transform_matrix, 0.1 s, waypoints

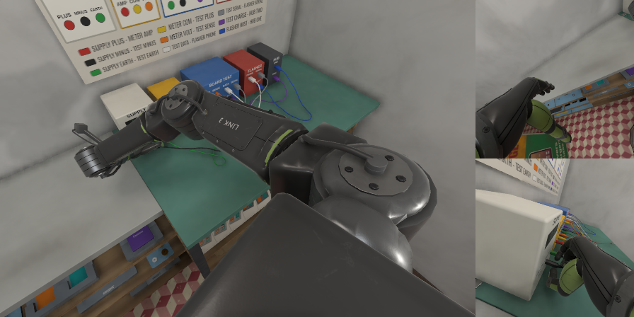R 608 -266 34, 37 -41 -83, -18 -91 37, 9, tips 17 30 107, 18 64 108, 6 43 74, -10 40 66, -21 39 60. L 332 327 258, 0 0 -100, -100 0 0, 96, tips 15 12 123, 21 -106 124, 4 -106 125, -13 -107 122, -28 -104 102. Base. Head -50 51. Camera 71 -56 571, 40 -48 -78, -77 -64 0
right matrix: 0.912 -0.178 0.369 0.608 -0.010 -0.911 -0.413 -0.266 0.410 0.373 -0.833 0.034; gripper: 0.009; thumb: 0.017 0.030 0.107; index: 0.018 0.064 0.108; middle: 0.006 0.043 0.074; ring: -0.010 0.040 0.066; little: -0.021 0.039 0.060
left matrix: 0.000 -1.000 -0.003 0.332 -1.000 0.000 -0.005 0.327 0.005 0.003 -1.000 0.258; gripper: 0.096; thumb: 0.015 0.012 0.123; index: 0.021 -0.106 0.124; middle: 0.004 -0.106 0.125; ring: -0.013 -0.107 0.122; little: -0.028 -0.104 0.102
base: 0.000 0.000 0.000
head: -0.879 0.898

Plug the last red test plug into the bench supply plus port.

right matrix: 0.914 -0.179 0.363 0.595 -0.014 -0.910 -0.415 -0.260 0.405 0.374 -0.834 0.059; thumb: 0.018 0.030 0.107; index: 0.018 0.065 0.108; middle: 0.006 0.044 0.073; ring: -0.010 0.041 0.066; little: -0.021 0.040 0.060
left matrix: -0.001 -1.000 -0.002 0.332 -1.000 0.001 0.001 0.327 -0.001 0.002 -1.000 0.258
head: -0.871 0.897
